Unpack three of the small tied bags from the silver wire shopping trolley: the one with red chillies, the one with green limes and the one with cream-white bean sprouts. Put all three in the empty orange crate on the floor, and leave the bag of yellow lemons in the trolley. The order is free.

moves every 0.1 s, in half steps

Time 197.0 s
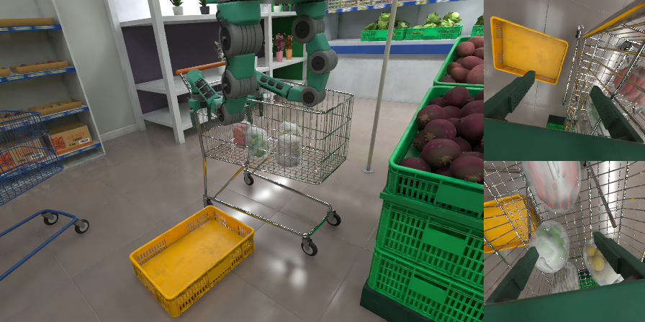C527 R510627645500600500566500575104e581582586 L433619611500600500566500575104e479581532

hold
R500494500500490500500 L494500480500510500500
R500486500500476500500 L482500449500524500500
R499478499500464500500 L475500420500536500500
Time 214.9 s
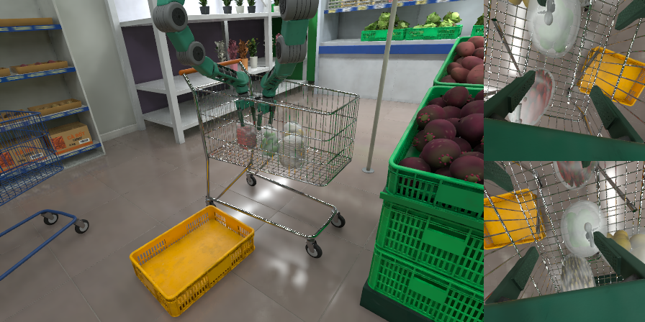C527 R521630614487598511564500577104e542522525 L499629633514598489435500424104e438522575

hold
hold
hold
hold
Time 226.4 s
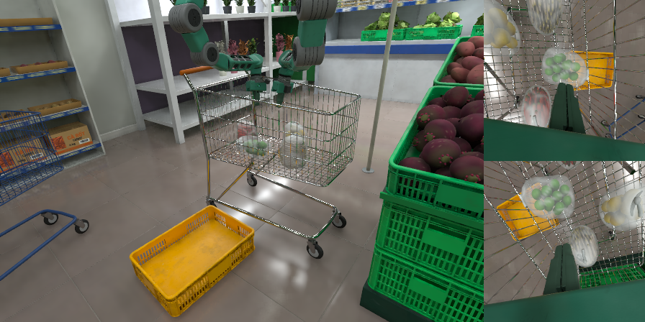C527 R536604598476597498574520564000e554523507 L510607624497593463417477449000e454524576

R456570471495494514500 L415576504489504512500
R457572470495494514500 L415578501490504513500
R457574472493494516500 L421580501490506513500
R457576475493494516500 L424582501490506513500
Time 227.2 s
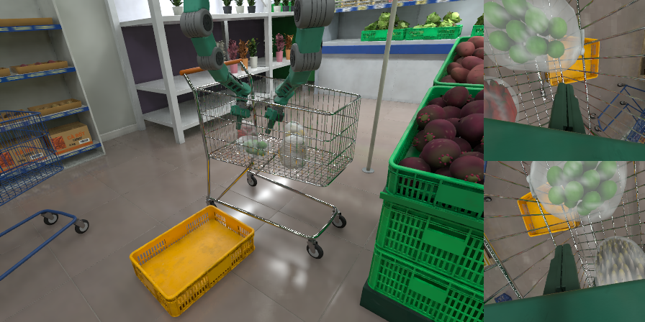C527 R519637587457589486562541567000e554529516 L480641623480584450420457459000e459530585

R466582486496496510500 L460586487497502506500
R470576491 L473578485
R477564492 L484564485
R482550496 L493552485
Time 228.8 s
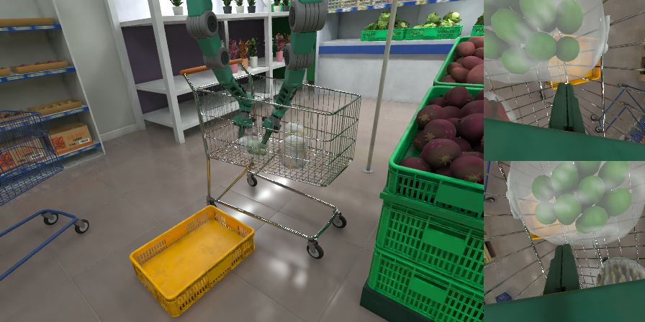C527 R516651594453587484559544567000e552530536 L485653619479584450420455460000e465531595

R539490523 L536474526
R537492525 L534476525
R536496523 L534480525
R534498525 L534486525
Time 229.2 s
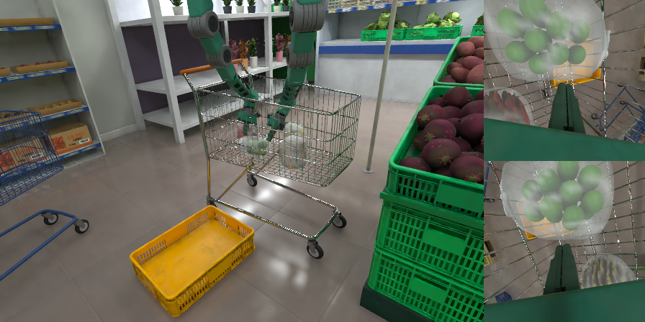C527 R523649599453587484559544567000e553529540 L492648624479584450420455460000e468529598

R531500522 L531490522
R529502519 L529494522
R523504514 L523496517
R519504510 L516498512
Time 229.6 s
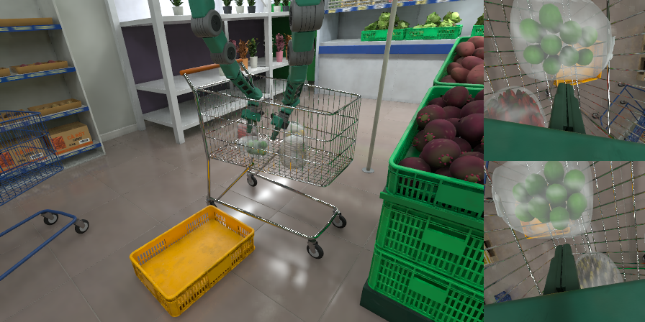C527 R528650602453587484559544567000e555527546 L497647628479584450420455460000e473527604

R517500500 L502496513
R517494488499500499540 L489492514500500500540
R513478490500500497540 L489478512501500499540
R507466498504500496540 L497468506506496497540
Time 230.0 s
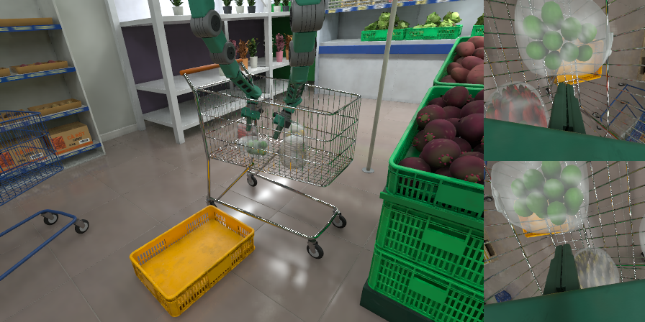C527 R531647601454588484560543568000e556528543 L496644631479584450420456459002e472527605

R504460507510498490540 L509464503513490493540
R507462510514498483540 L517464505520484488540
R507462518517498480540 L521466507524480487540
R507462521518500478540 L527468507525480485540
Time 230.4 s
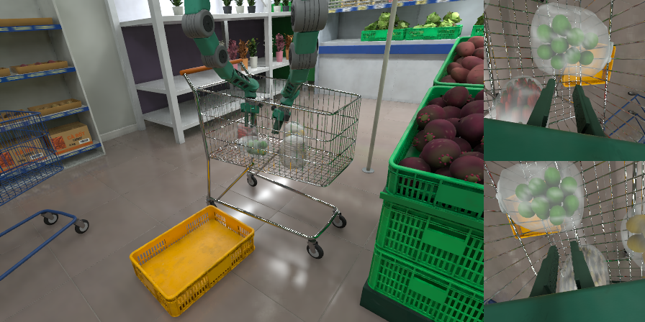C527 R533639604465593493563529572027e554529530 L499637632491591460422469445037e463529591

R508462527518500478540 L533470507525480485540
R508464530518498478540 L537472508525480485540
R506468534518498478540 L538476506525480485540
R503472534517498480540 L540480505525480485540
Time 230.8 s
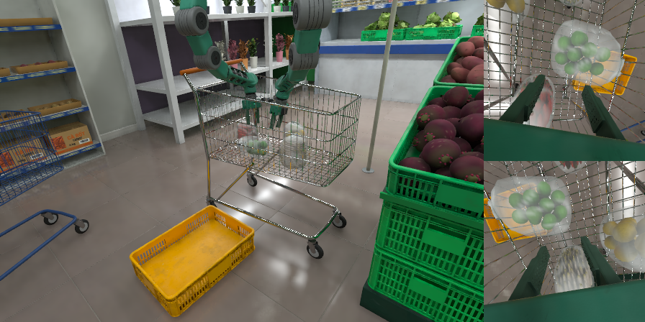C527 R534632610479598504565511575063e554528523 L506632633504597477428487431073e456529579

R498480531514498483540 L538486501522482485536
R496488527513500487537 L531492497518484487500
R496494518508500491500 L518494498511490491500
L508498500
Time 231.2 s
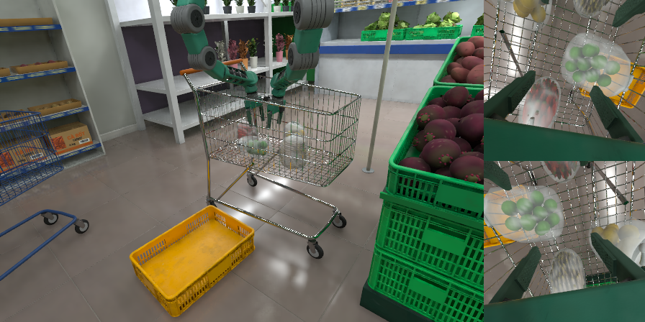C527 R533630614487599511565500576099e553528522 L512630633513598488435500424104e451528573

L503500500501500499500
hold
hold
R494500483497500503460 L479502499496504504460
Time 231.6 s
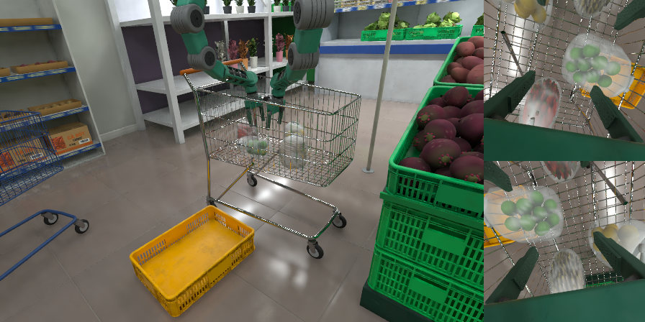C527 R533630614487598511565500576104e553528522 L511630633513598488434500425104e450528572

R490502468492500506460 L459504502492508506460
R484504454489500509460 L443510498487510507460
R481506451487500510500 L438518495486510509500
R478510448487500510460 L438524493486512512500
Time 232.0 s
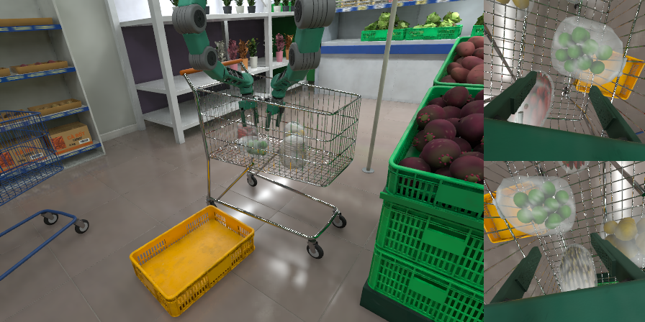C527 R530631605481598504565509575088e554528519 L500633633507598479430490430094e452528573

R475514448486500512460 L442528491486512512460
R474518452486500512460 L445534485485512510460
R472522454486500512460 L449540484485512510460
R472526457487500510460 L453542482486512512460
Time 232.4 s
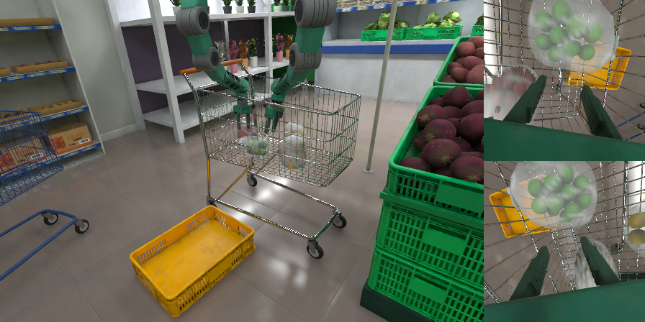C527 R525635596474596495564521574052e554528517 L490640630498595469425478437058e454529577

R472530459487500510460 L457546481486512512460
R473534465486500512460 L464548479486512509460
R473538471486500512461 L470552479486512509460
R474542478487500510500 L477552481489510509464
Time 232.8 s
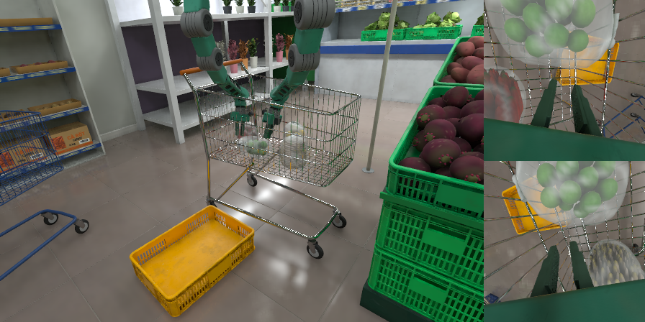C527 R519642589467593486562532571016e553529520 L483650626489591460422467446022e458531584

R476546482489500509500 L481554479490508507500
R477548489493500507500 L488554480
R480546495 L495552482499502501500
R483538503 L504540484
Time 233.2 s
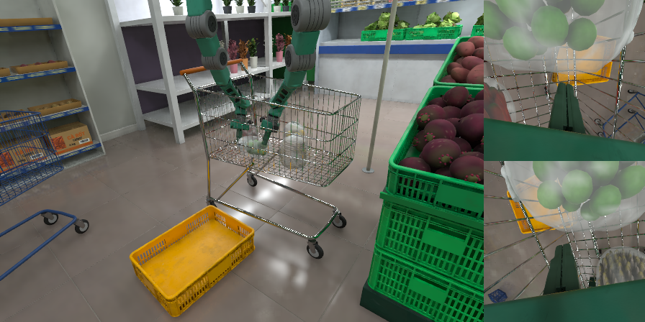C527 R515651587464591482561538570000e552530528 L481660622485589457422463450000e462531593

R487530510 L510526484
R488518516 L513512487
R488510516 L513506487
R487506513 L511502486500500500500
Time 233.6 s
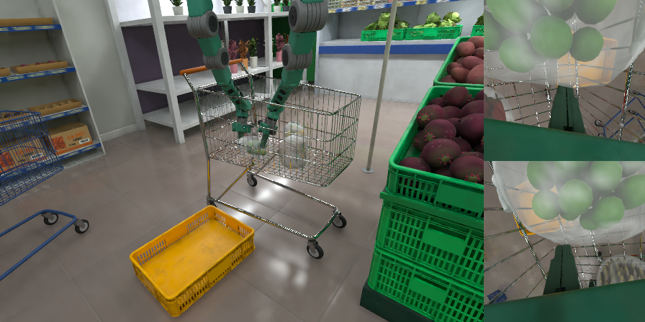C527 R512655590464592482561538570000e550530535 L483663619485589458422463450000e464531595

R490504510 L511500486
R489502514 L510498490
R488498519 L511498486
hold
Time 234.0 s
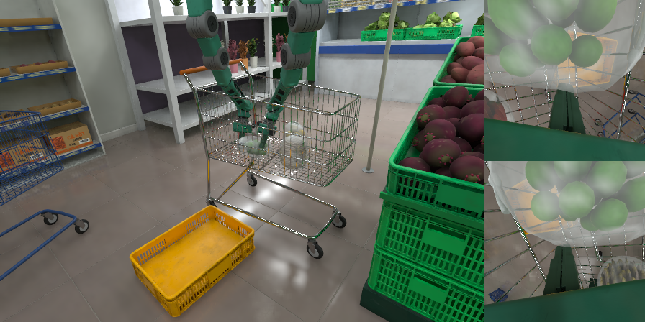C527 R512656590464592481561538569000e549529538 L484662618484590459422463450000e464532594

hold
hold
hold
L504500493
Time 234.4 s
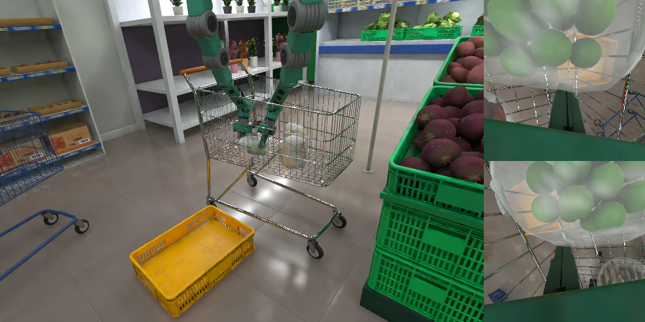C527 R511656590464592481561538570000e549529539 L485663617484590458422463450000e464532593

hold
hold
R492498511 L507496493
R490496513 L508496491
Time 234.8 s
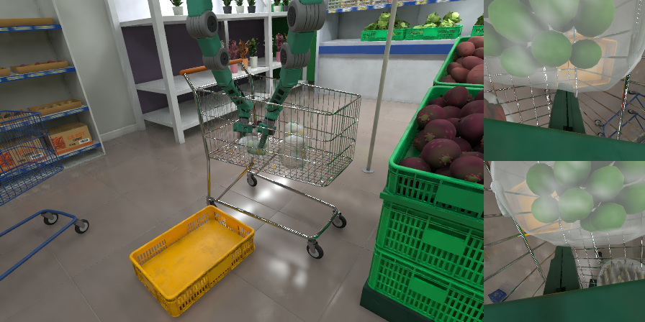C527 R511656590464592481561538570000e548529539 L485662617485590459422463450000e464532593

R492494517 L510494493
R496488521506502500500 L511492494500500497500
R502484527507502498500 L513488498503498497500
R509478531507500498500 L516484504504498496500
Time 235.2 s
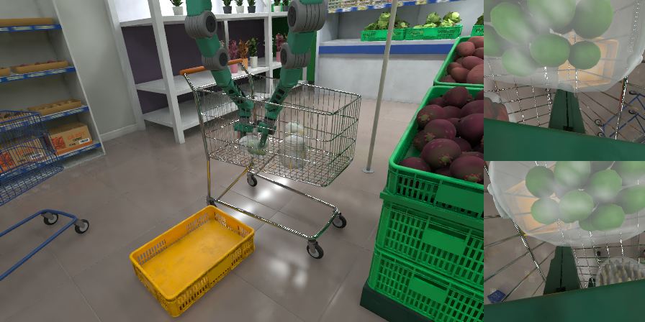C527 R512655591466592482562536570000e549529538 L486661617485591460422464448000e463532591

R513476535508500497500 L520480511508498494500
R519474538510500496500 L526476517510498493500
R520478536510500496500 L527478518510498493500
R523478539510500496500 L529480519510498493500
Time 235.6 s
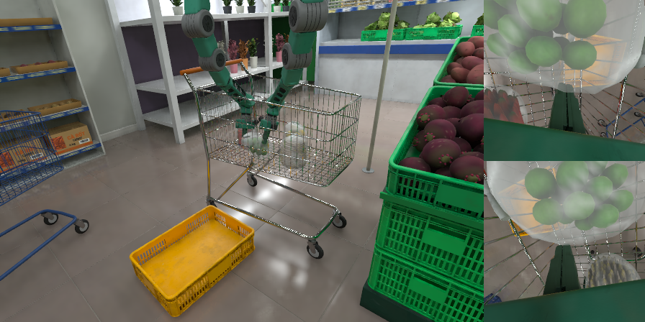C527 R517652596469594486563531571000e550529536 L490658620488594467422471445000e460532586

R525480543511500494500 L530482524511498494500
R528482543511500494500 L532484525513496493500
R526486539511500494500 L533484523513496493500
R526488539510500496500 L531486522513496493500
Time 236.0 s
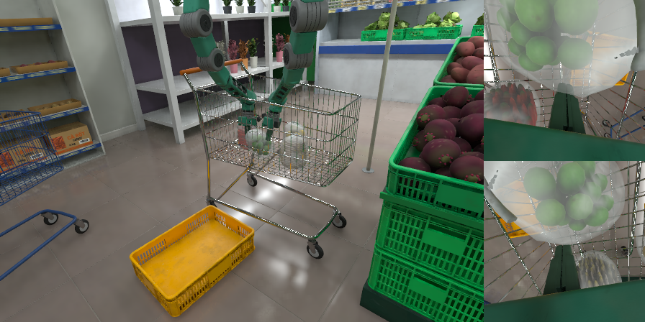C527 R523650601474596491564524573000e551529535 L495655625492597475422478441000e459532583

R522490541510500496500 L531490522511498494500
R522492538508500494500 L529492519510498493500
R516496529508500494500 L526492517508498494500
R509498522 L519494510506498494500
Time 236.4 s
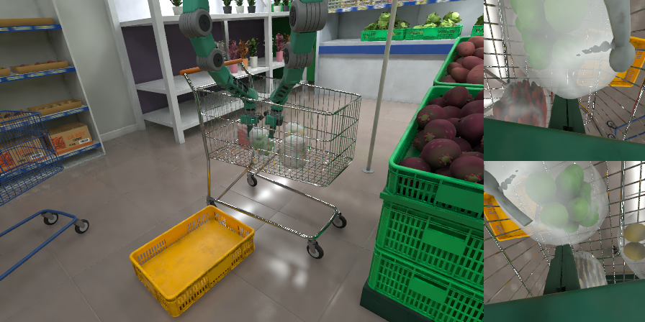C527 R528649607478598495565518573000e551528537 L499654629494598482422484439000e458531582

R503498514 L514496505
hold
hold
L503498497
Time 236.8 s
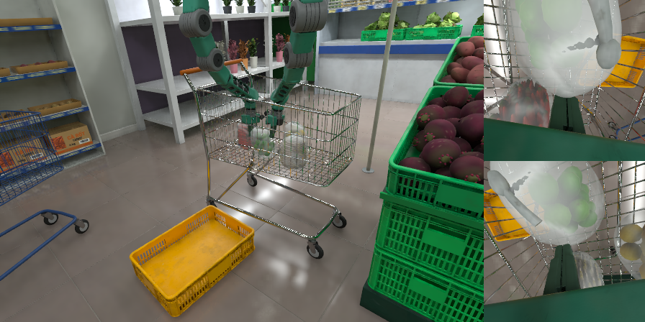C527 R528649608478598495565518574000e551528537 L500653630495598483422486439000e458531582

hold
R496500507503500500500 L506500497501500499500
R503502511504500499500 L511500503503498497500
R512506517 L519500510504498496500
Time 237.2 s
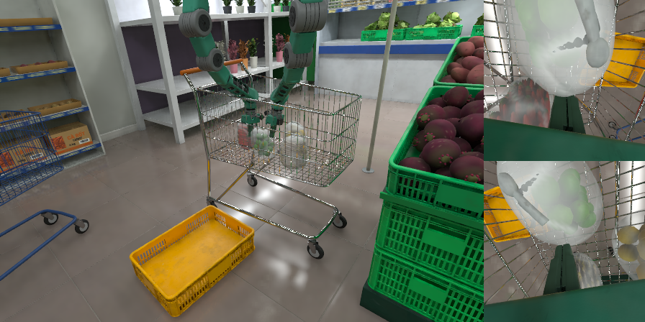C527 R529649609479598497565516574000e551528537 L501654631496599485423487438000e458531582

R520512519 L524500515
R526514517 L522502521
R526512505 L512502522
R525506491 L499498521
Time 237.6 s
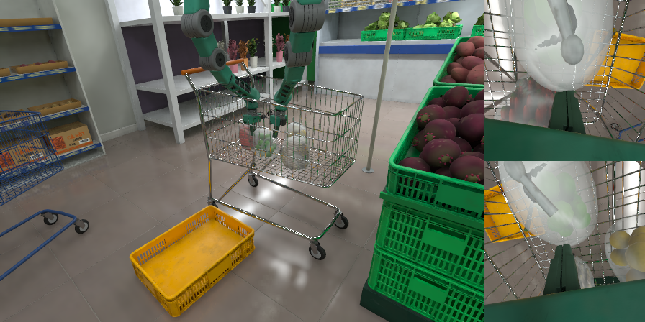C527 R534651611479598497565516574000e552528541 L504654635497599485423488437000e461531586

R525496485501500499500 L488492519
R518480490503498497540 L485480516500498500540
R508464494503498497540 L492466509501496499540
R501452501506498497540 L503450500501492496540
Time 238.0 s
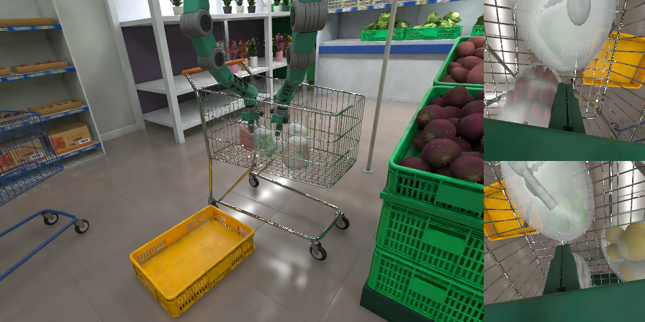C527 R537646610480598499565514575000e553529535 L502649637498599486424489436000e459531584

R499444507510498496540 L513440498503486491540
R496442513511496494540 L521434495503482489540
R492444517511496494540 L527434492501480487540
R488450524511496494540 L534440488501480487540
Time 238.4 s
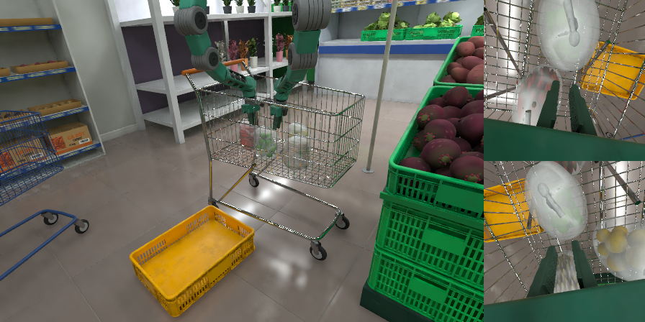C527 R536635613484598506564506577031e553528526 L506636636508599488432496427023e454529576

R484460529511496494540 L539448485503482489540
R483474523510496496540 L532464484500486492540
R490488513504498499540 L518482490500494494540
R497496503501500499540 L507496498499498499540
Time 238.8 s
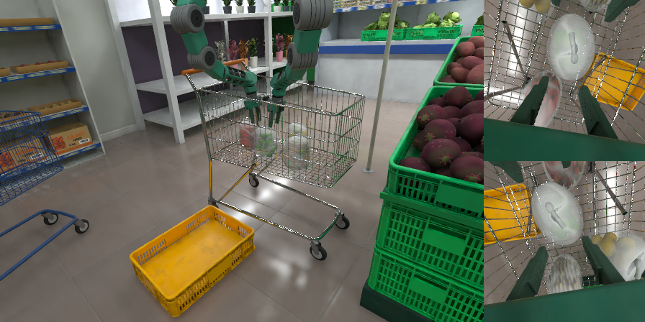C527 R533630616486598511562500578067e553528524 L511630634513599489437500422059e450528572

R500498503500500500540 L503500500500500500540
R500502500500500500532 L501500501500500500540
hold
hold
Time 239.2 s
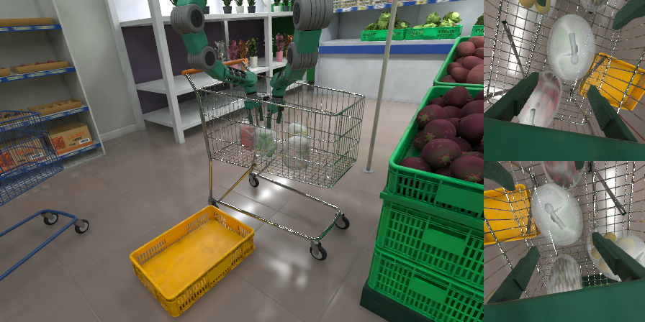C527 R533630616486598511562500578103e553528525 L511630634513599489437500422095e451528572

hold
hold
R510518498500490500500 L498520490497490503500
R517538497500482500500 L497540480493480504500
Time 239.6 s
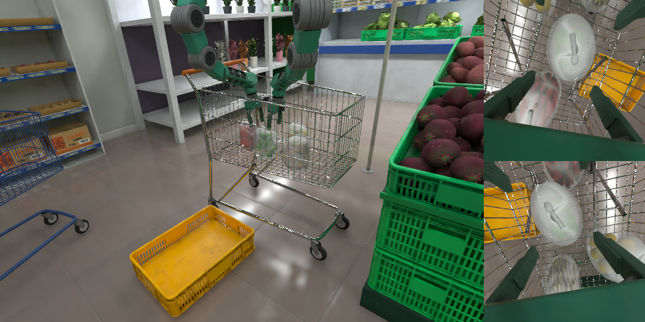C527 R534633616486598510559500581104e553528525 L511633633513599489441498419104e451528573

R518552495500476500500 L497554477492476506500
R513554498500478500500 L500554483493476504500
R507560501500482500500 L498558490494482503500
R504566501500486500500 L497564494494486503500
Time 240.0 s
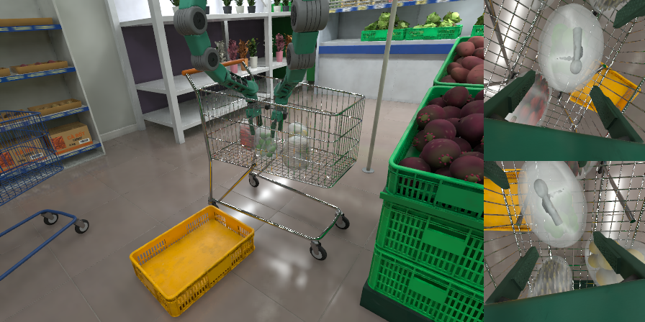C527 R537644616484598508547500588104e553529532 L511644629512598485453492412104e453530576

R503568500 L499568499
R503564500 L500566500
R499546501 L504548499
R492528503 L507526496
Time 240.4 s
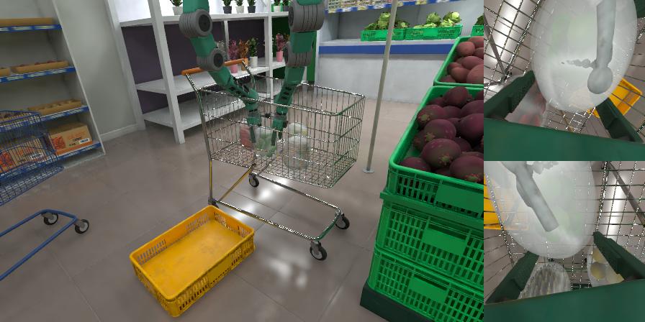C527 R537655616484598507545500589104e552528542 L511656629511598484455491411104e459531583

R486510506 L511510494
R483504506 L514504491
R483500509 L517500491
R487500507500500500460 L517500491500500500460
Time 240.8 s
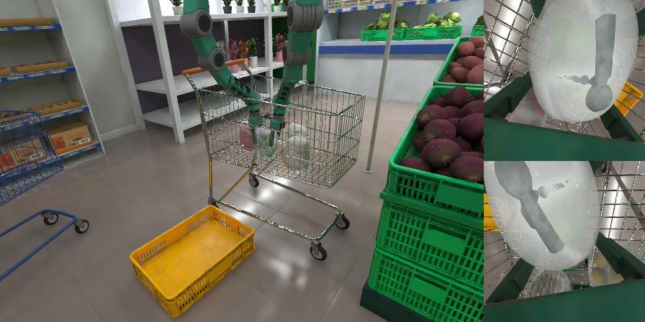C527 R534656617485599507545500589104e551527545 L513656628511598485455491411104e460531584

R485500507500500500490 L518500490499500499490
R483500509501500501490 L520500491500500497490
R485500510501500501460 L517500494499498496460
R487500507503500503490 L513500496499498496490
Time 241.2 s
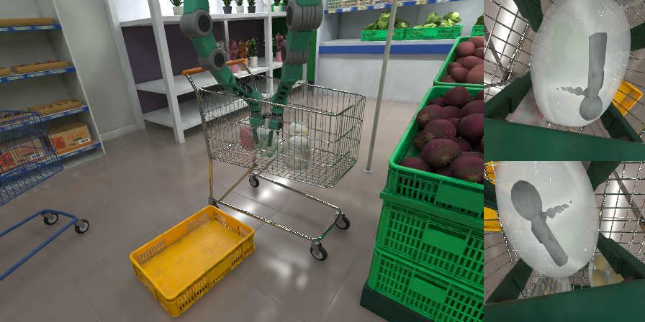C527 R532656618486599507545500589103e550527547 L515656627510598485455491411101e460531584

R493500504501500501460 L511500497499498496490
R494500503503500503490 L508500497499500496490
R494500503503500503490 L507500498499500496490
R494500503503500503490 L504500499499500496490
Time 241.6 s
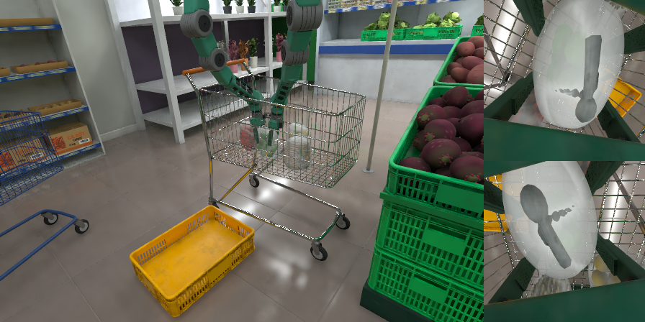C527 R532656618485599507545500589096e550526548 L516656627510598485455491411095e461531584

R496500501501500501490 L504500499500498497490
R496500501501500501490 L503500497500498497490
R496500499501500501490 L503500497500500497490
R496502499501500501490 L501500499500500497490
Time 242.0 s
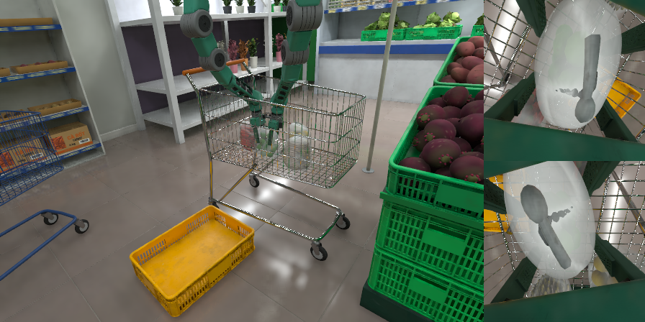C527 R532656619485599507545500589091e550526548 L516656627511598484455491411090e461531584

R496502499501500501490 L501500499501500499490
R496502499501500501490 L501500499501500499490
hold
L501500499500500497490
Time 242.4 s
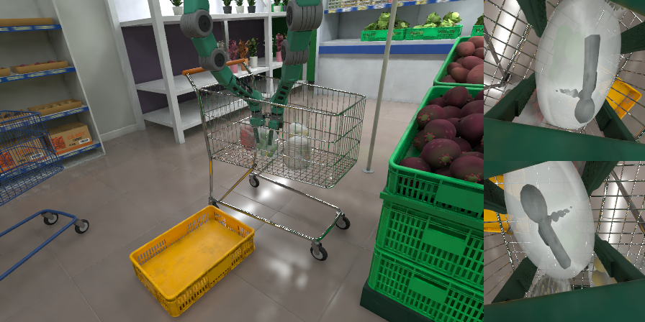C527 R532656619485599507545500589089e550526548 L516656627511598485455491411088e461531584

L501500499500500497490
L501500499501500499490
R496500499501500501490
hold
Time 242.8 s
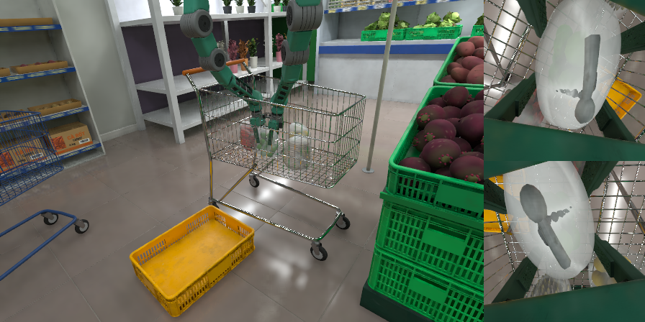C527 R532656619485599508545500589088e550526548 L516656627511598485455491411087e461531584

hold
R493502502 L504502499
R492504503 L504504499
R487504504 L503504500
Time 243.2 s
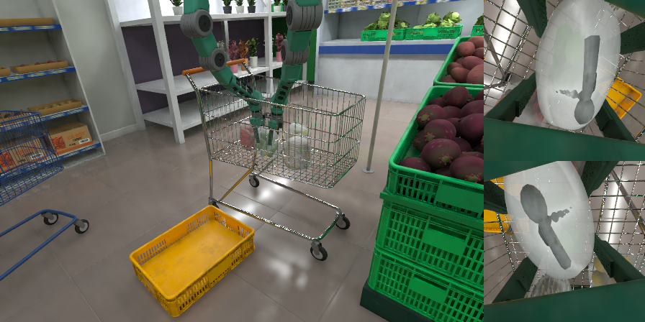C527 R532656619485599507545501589088e550526548 L516656627510598485455491411087e461531584

R486504506 L500504503
R483504509 L497504503
R482504510 L494504506
R479504510 L494502506
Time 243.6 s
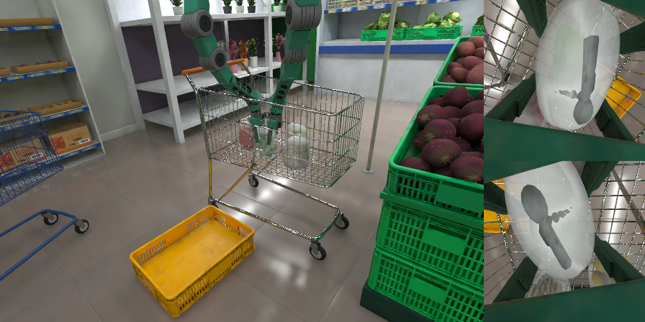C527 R530656620485599507546501589087e549525551 L514656628510598484455490411086e461531585

R479502510 L493502507
R479502510 L494502506
R479502510 L494502506
R480502509 L494504506
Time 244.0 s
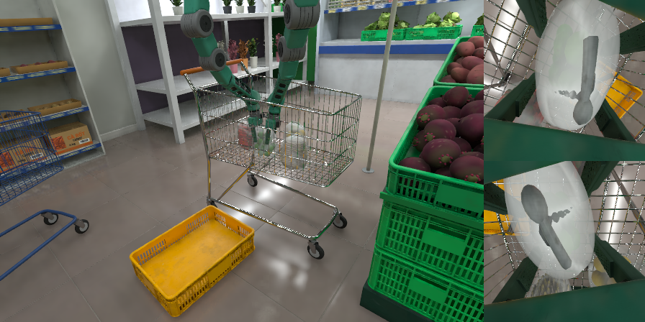C527 R528656622485599507546501589088e548523555 L512656630510598484455490411087e461531585

R480502509 L496504504
R483502509 L497504503
R485504507 L500502503
R487504504 L501502501
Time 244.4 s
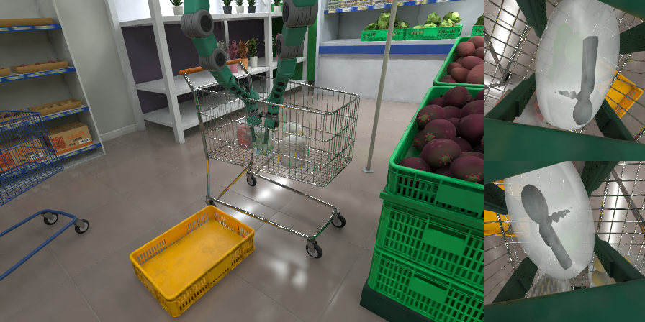C527 R526656624485599507546501589087e546521559 L510656632509598484455490411087e461531585

R489504503
hold
L507502496
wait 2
R483496503 L514496491
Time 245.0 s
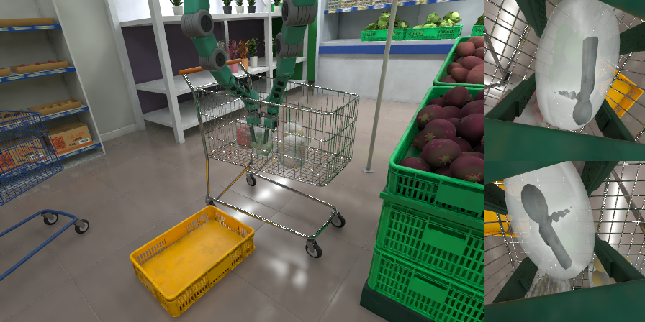C527 R526656624485599507546501589088e546520561 L510656632509598484455490411087e461531586

R477490506 L521490487
R476480507 L522478488
R478466512 L520468491
R482446522 L521448501
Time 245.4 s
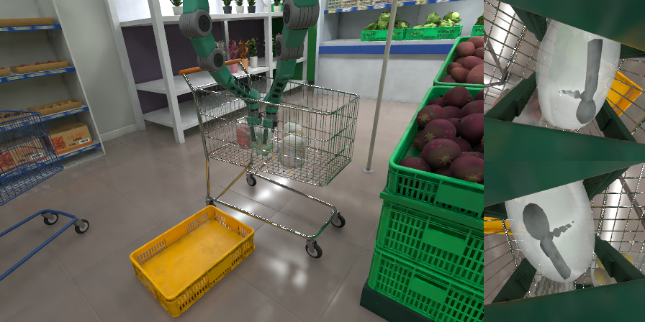C527 R525655621487599505545501589089e546523555 L510654629508599485455490411088e459531583

R485424527 L523432508
R485404527 L524412507
R485390521 L521400501
R486382520 L523390500
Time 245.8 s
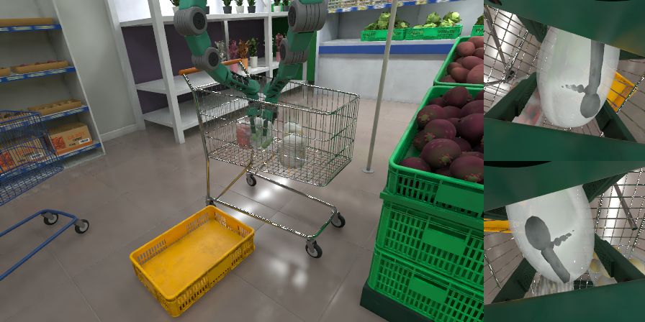C527 R525640622488599505545501589089e549525541 L511639630508599486455491411088e453529576

R488376521 L524384501e471488467
R490372521 L525380500
R490374519 L524382498
R490374516 L524382495
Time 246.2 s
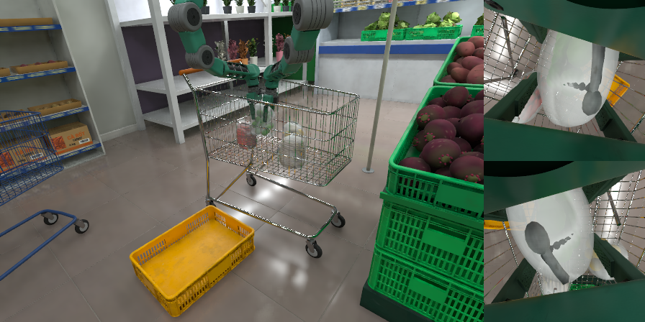C527 R526619622488599505545501589089e551523531 L512618629508599486455491411088e448526570

R490372516 L524382495
R490372516 L524382495497500492500
R492372514 L524382495
R490372513504502507500 L525382494
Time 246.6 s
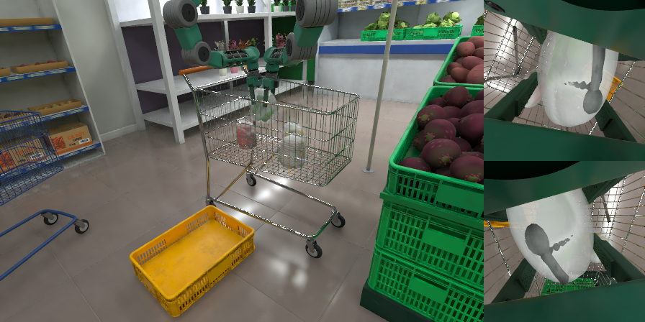C527 R528597621488599505545501589089e552519526 L513596629508599486455491411088e446522568

R492372511 L525382494497502492500
R492372511506502508500 L524382493
R493372510 L525382491497502492500
R493370510506504508500 L524382490498502493500
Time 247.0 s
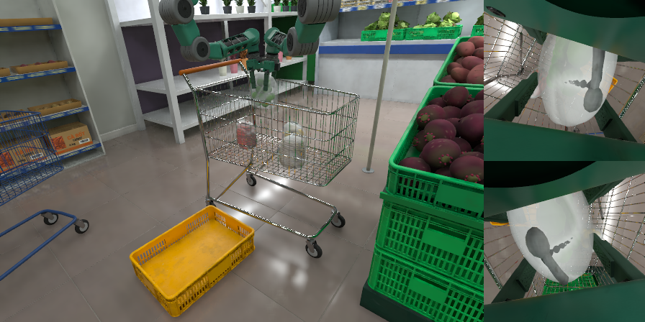C527 R529575620488599505546501589089e553515523 L515574628508599485454491412088e445517568

R493372510 L525384491
R493372510 L522384491
R493374510507502507500 L524384490497502492500
R492386509 L521396490
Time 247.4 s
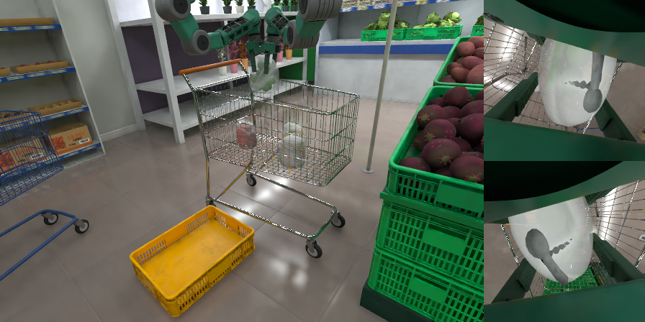C527 R530554619488599505547501588089e553509524 L516553627508599486453491412088e447510570

R490404510e499482510 L520416491e512476511
R487436510e499494510 L517448491e507492507
R487464513
hold
